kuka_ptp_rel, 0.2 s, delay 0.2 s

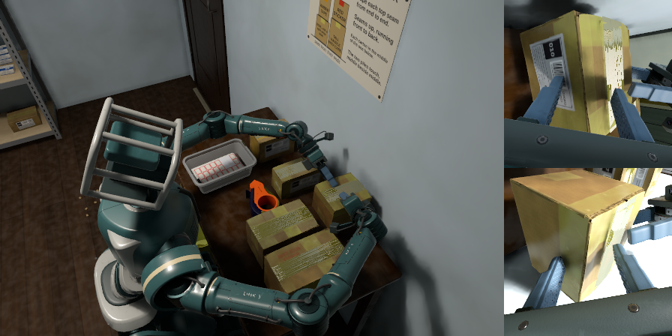R joints 102 45 -104 76 -36 49 1, 611 -146 949, 29 76 -57, -31 64 70, 58. L joints 85 20 -76 68 -71 51 26, 615 -45 945, 24 -78 -58, -33 -63 71, 58. Torso joints 263. Base. Camera 43 -683 1895, 28 63 -73, 91 -42 -2

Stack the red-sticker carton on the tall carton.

R: PTP_REL {A1 4.12, A2 0.60, A3 -0.18, A4 -0.01, A5 0.40, A6 2.97, A7 2.49}
R: GRIP(57.6)
L: PTP_REL {A1 3.56, A2 -0.68, A3 0.59, A4 -0.14, A5 0.53, A6 2.11, A7 2.83}
L: GRIP(57.1)
SET_torso({t1 -2.2})
